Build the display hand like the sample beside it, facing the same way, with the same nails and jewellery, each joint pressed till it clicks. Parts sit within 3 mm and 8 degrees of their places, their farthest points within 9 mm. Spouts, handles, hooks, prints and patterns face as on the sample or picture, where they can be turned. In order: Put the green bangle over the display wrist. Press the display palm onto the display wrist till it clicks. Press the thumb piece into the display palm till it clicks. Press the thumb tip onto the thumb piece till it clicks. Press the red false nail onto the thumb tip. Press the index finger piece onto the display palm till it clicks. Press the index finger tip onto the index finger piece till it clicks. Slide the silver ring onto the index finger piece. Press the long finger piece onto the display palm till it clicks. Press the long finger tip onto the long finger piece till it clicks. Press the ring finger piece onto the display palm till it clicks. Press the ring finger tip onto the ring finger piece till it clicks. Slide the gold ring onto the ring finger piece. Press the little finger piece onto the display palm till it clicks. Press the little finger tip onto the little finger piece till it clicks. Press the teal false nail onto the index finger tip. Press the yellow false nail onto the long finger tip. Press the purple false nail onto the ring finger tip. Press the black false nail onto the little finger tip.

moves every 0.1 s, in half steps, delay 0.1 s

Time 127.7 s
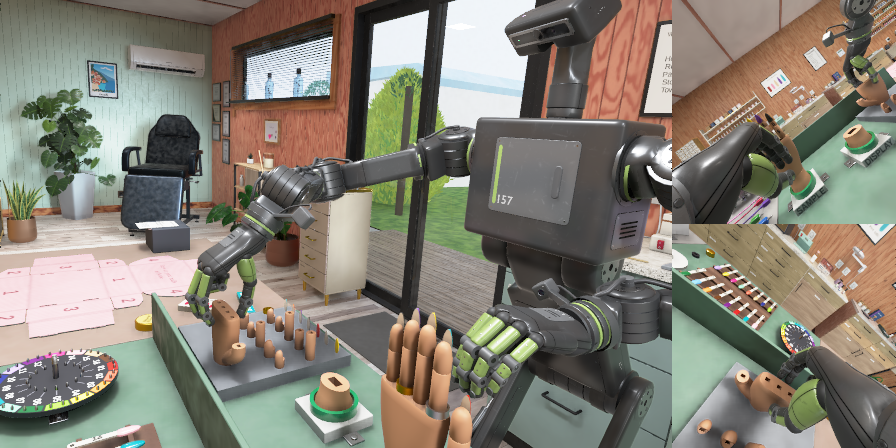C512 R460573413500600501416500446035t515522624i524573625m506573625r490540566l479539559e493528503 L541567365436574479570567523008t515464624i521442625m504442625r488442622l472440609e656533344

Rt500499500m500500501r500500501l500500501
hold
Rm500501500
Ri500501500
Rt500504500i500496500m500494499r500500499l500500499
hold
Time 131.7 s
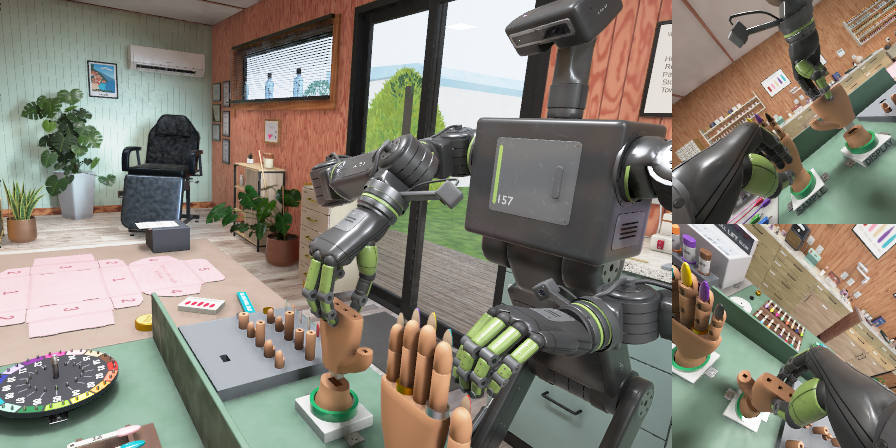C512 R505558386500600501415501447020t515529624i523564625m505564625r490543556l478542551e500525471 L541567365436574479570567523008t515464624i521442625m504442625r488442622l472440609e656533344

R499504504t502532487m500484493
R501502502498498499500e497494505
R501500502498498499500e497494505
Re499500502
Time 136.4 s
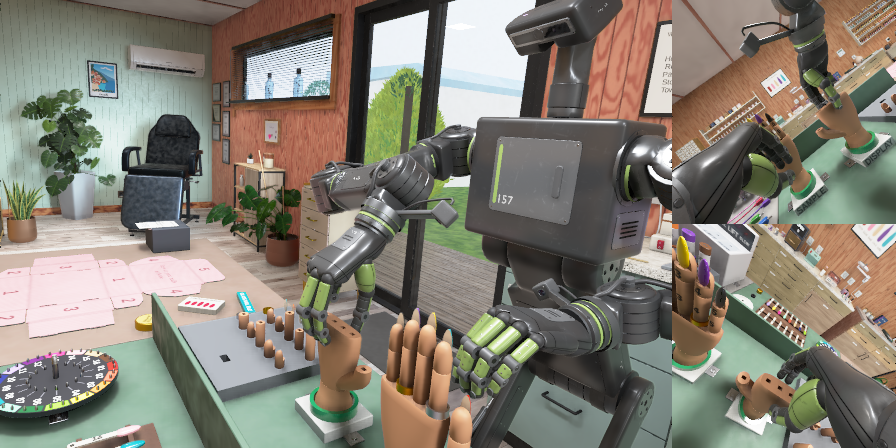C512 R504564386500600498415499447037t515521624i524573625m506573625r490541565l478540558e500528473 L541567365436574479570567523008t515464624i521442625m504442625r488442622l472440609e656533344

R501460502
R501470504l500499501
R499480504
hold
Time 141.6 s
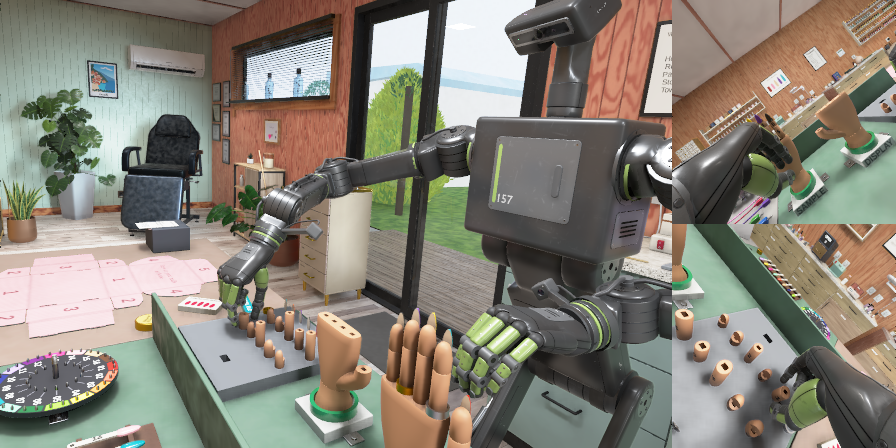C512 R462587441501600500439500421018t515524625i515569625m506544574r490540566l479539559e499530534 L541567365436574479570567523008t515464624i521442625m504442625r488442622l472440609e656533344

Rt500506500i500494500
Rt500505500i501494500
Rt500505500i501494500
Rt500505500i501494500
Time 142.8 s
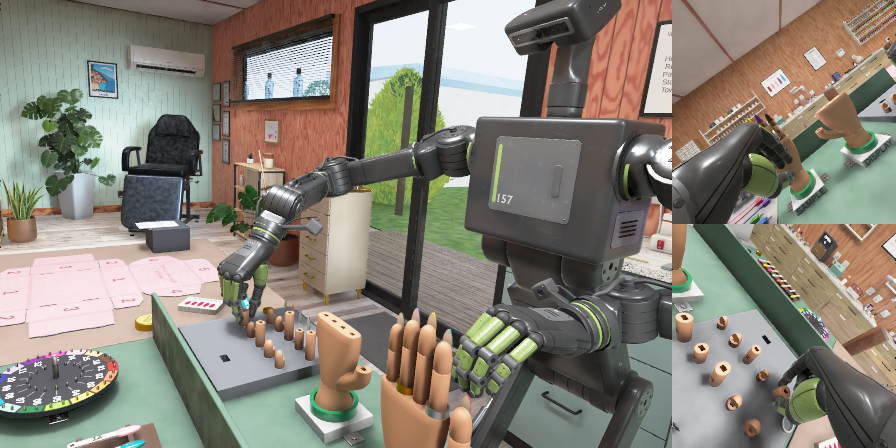C512 R462585441501600500439500421004t515533624i516560626m506544569r490540561l479540555e499529534 L541566365436574479570567523008t515464624i521442625m504442625r488442622l472440609e656533344

R514414485t501513496m500500497l500500498
R527408468m500500497r500501497l500500498e483468479
R540416449
R553434431t501512496m500500497l500501498
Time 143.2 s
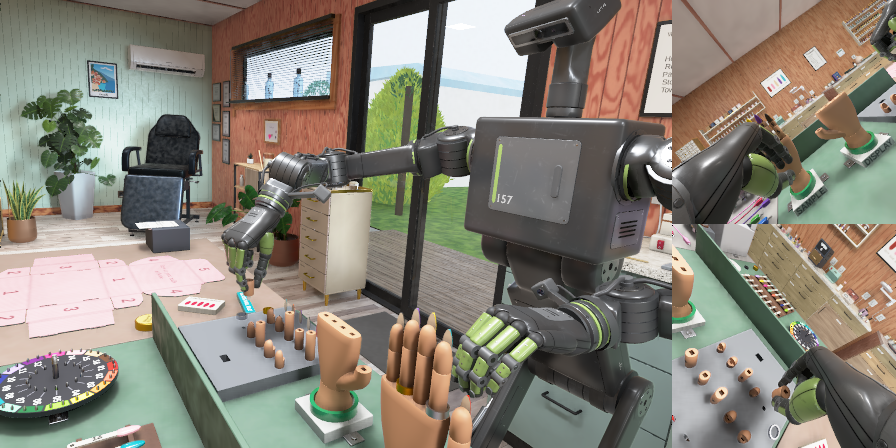C512 R465567436500600499439500421004t515533624i516560625m507544566r491540558l479540553e497524532 L541567365436574479570567523008t515464624i521442625m504442625r488442622l472440609e656533344

R560454421
R564468416m500501498r499501499
R566476416
R568478417r499502499l500501500
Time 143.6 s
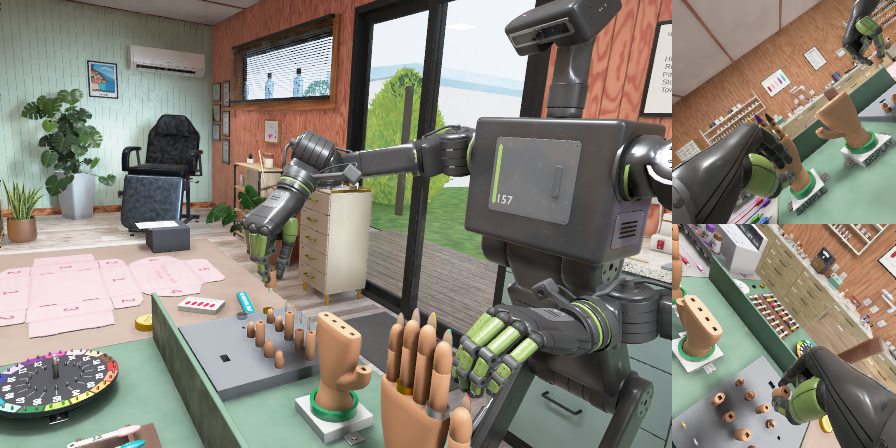C512 R478558419500600500439500421005t515533624i516560626m507545563r490541556l479541551e493523518 L541567365436574479570567523008t515464624i521442625m504442625r488442622l472440609e656533344

R568476415e496492406
R566476414498500499500e501486403
R566476414
R566478416
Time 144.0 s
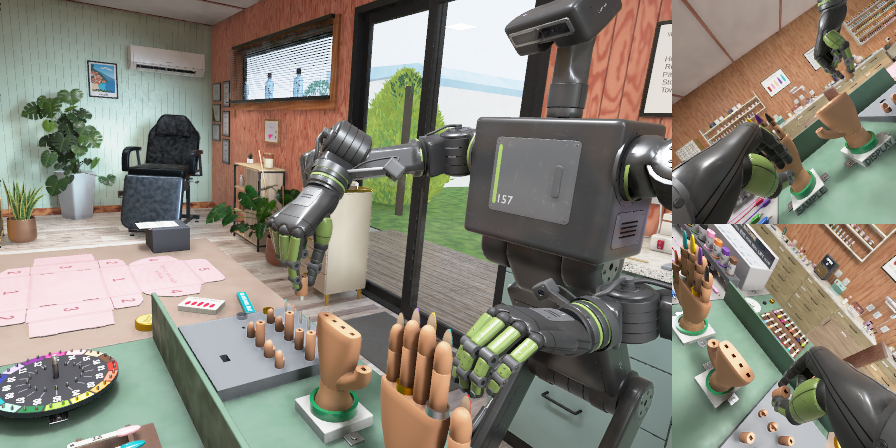C512 R492553401500600500439500421005t515533624i516560626m507545563r490543556l478542551e492521498 L541567365436574479570567523008t515464624i521442625m504442625r488442622l472440609e656533344

R565476418
R560478423
R556490430
R550510437e531496432
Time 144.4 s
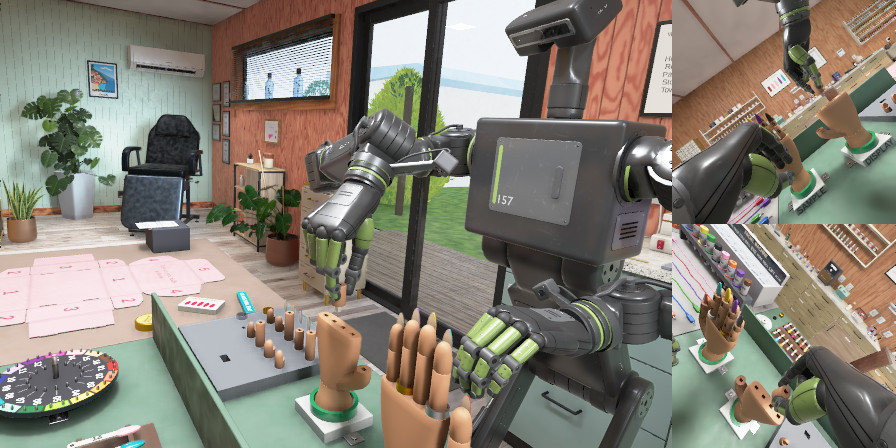C512 R506549383500600500439500421005t515533624i516560626m507545563r490543556l478542551e496519477 L541567364436574479570567523008t515464624i521442625m504442625r488442622l472440609e656533344

R538532452498500499500
R524548473
R511552490
R502536499
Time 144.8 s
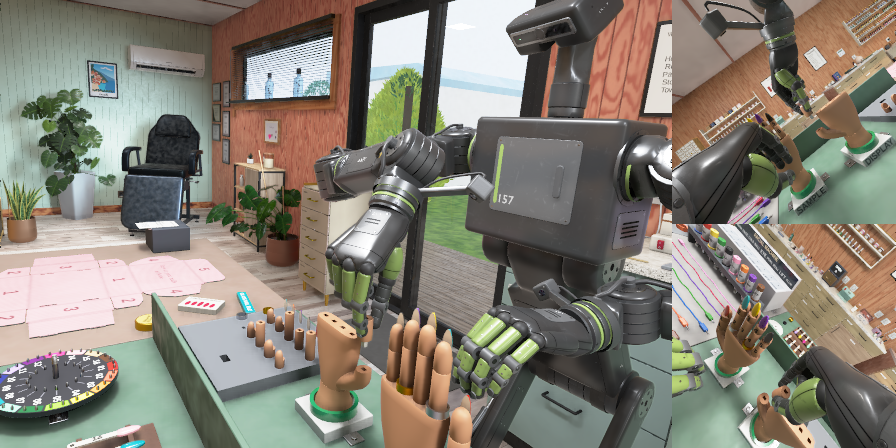C512 R513558373500600500439500421005t515533624i516560626m507545563r490543556l478542551e502523466 L541567365436574479570567523008t515464624i521442625m504442625r488442622l472440609e655533344

R501518502
hold
R501498504
hold
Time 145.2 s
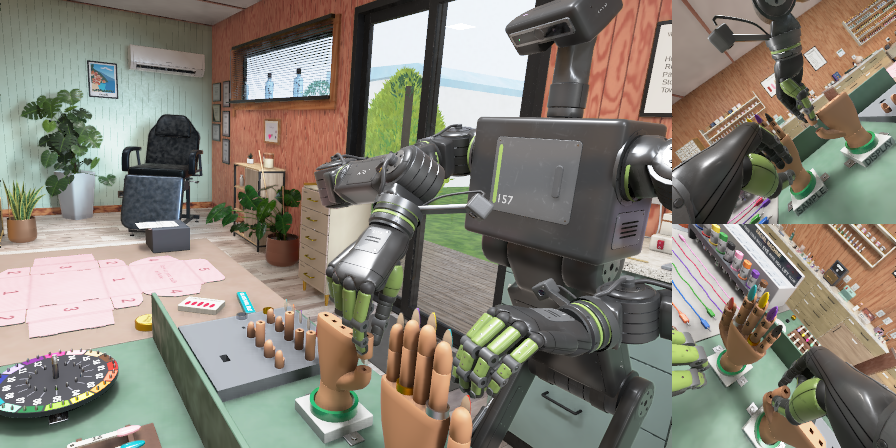C512 R513561373500600499439500421005t515533624i516560626m507545563r490543556l478542551e502524466 L541567365436574479570567523008t515464624i521442625m504442625r488442622l472440609e656533344

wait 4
R499498504
hold
hold
hold
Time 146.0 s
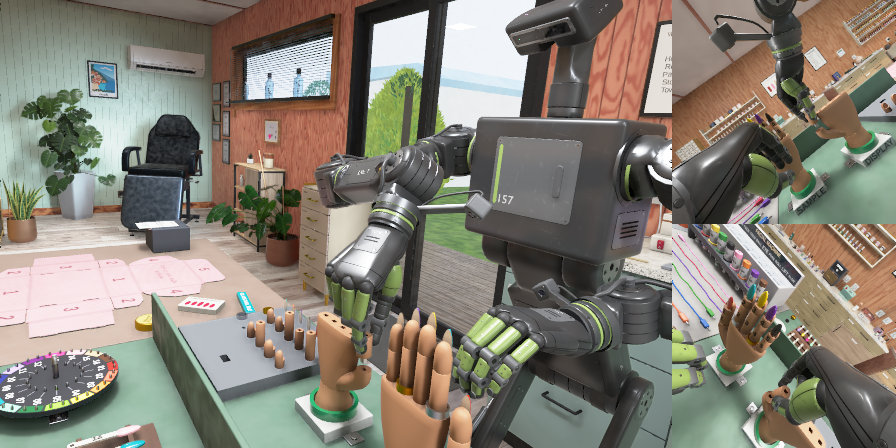C512 R513561374500600499439500421005t515533624i516560626m507545563r490543556l478542551e502524467 L541567365436574479570567523008t515464624i521442625m504442625r488442622l472440609e656533344

R501500502
R501502502500498500500
R501504502498496499500
hold
R501500502
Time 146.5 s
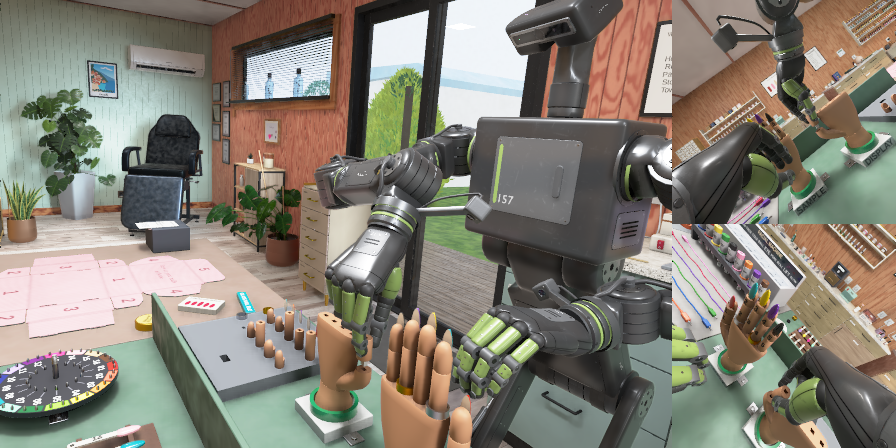C512 R513562373501600499440499420005t515533624i516560626m507545563r490543556l478542551e502525467 L541567365436574479570567523008t515464624i521442625m504442625r488442622l472440609e656533344

hold
R501498502499500502500
hold
hold
R499498502498498499500
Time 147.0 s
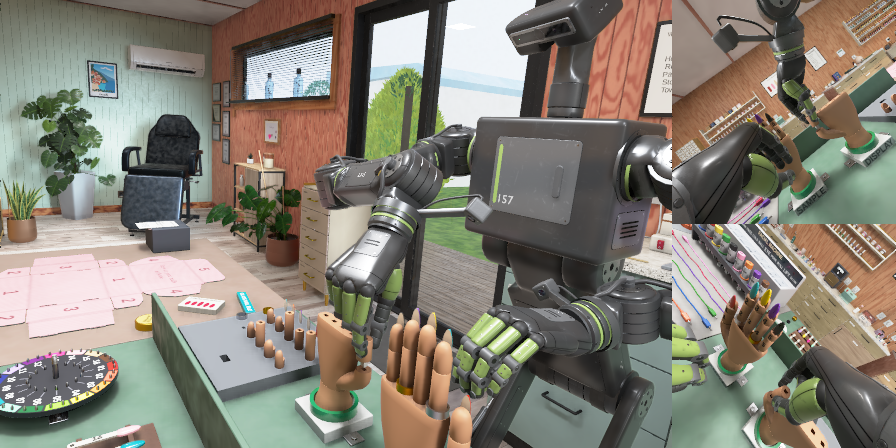C512 R513562373500600498440499420005t515533624i516560626m507545563r490543556l478542551e502525467 L541567365436574479570567523008t515464624i521442625m504442625r488442622l472440609e656533344

R499500502
R501500504499498502500
R501500504499496502500
hold
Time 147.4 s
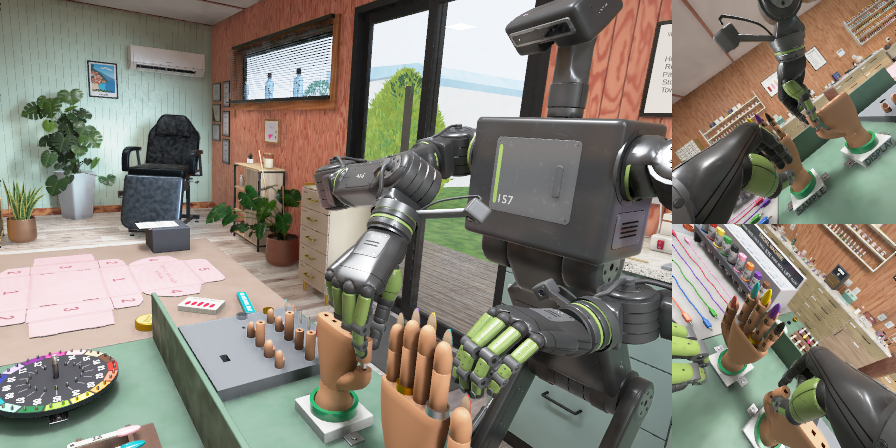C512 R513562373500600498441498419005t515533624i516560626m507545563r490543556l478542551e502525468 L541567365436574479570567523008t515464624i521442625m504442625r488442622l472440609e656533344

R501502502499498502500
R501506502
R501508502
R499504502
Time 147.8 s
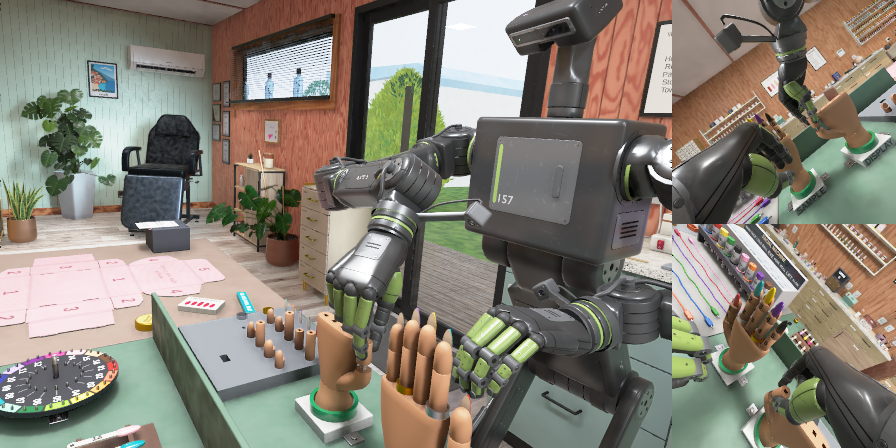C512 R513563373498600498443497418005t515533624i516560626m507545563r490543556l478542551e502526468 L541567365436574479570567523008t515464624i521442625m504442625r488442622l472440609e656533344

hold
hold
R501504504t502516496i502485495
R501512504t503526490i504475489m500499501r500500501
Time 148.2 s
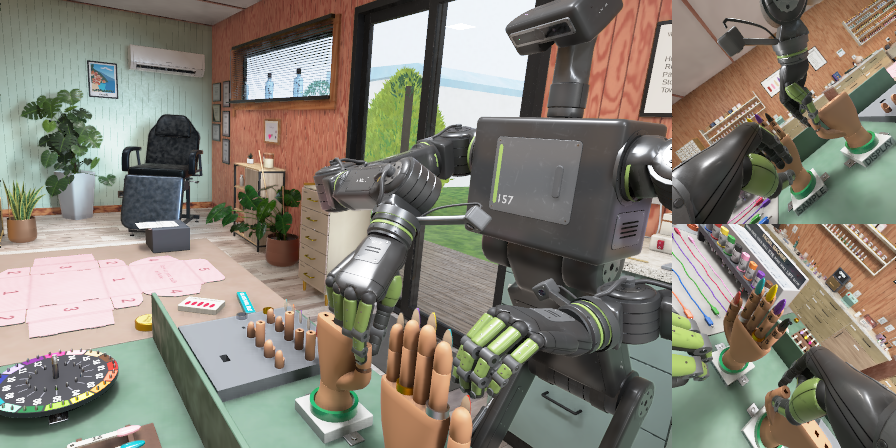C512 R513564373498600498443497418005t515533624i516560625m507545563r490543556l478542551e502526468 L541567365436574479570567523008t515464624i521442625m504442625r488442622l472440609e656533344

R501520504t504533485i506468484
R500526506i506468483
R498532508t504532485i504468483m500501499r500500499
R497538510502502499500t504532485
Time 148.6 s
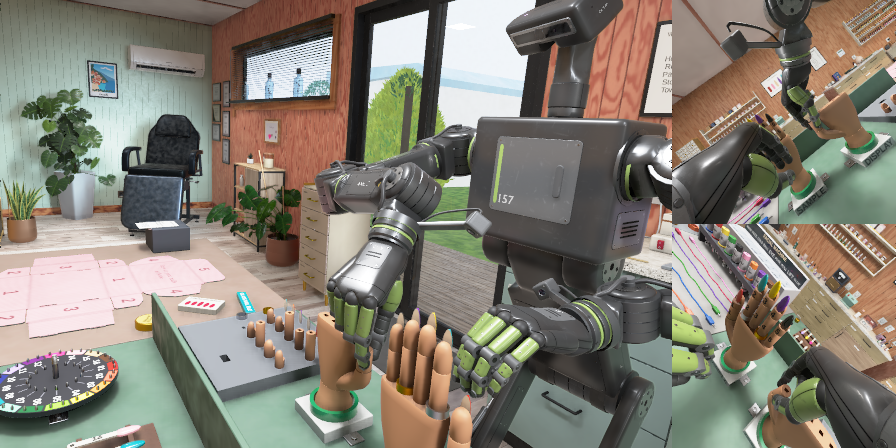C512 R514566373498600496443496418002t515535624i517560625m507544564r490543557l478542551e502528468 L542566365436574479570567523008t515464624i521442625m504442625r488442622l472440609e656533344

R496538509
hold
hold
R497518505t502516494i503482493e500498500
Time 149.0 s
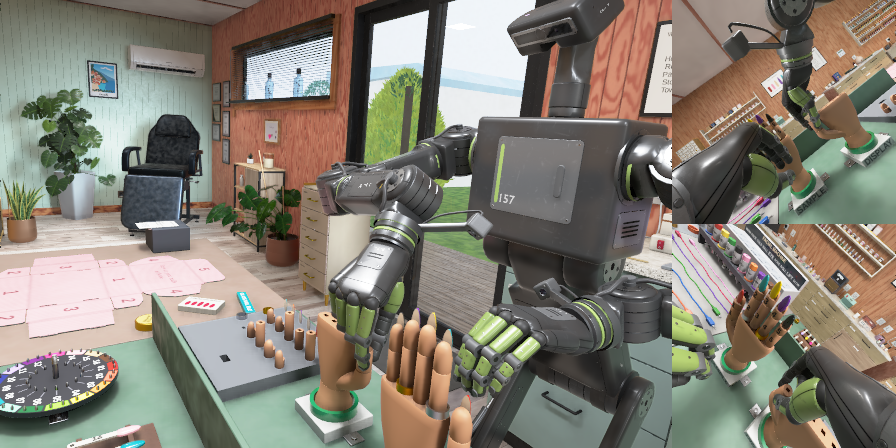C512 R514566373498600495443495418002t514536623i516560625m507545563r490543556l478542551e502528469 L542566365436574479570567523008t515464624i521442625m504442625r488442622l472440609e655533344

R499502502t500501500i500499500e499490496
R499500502t500498500i500502500
Rt500497500i499504500 L499498502
Rt501493500i500508500m500500502r500499502l500499501
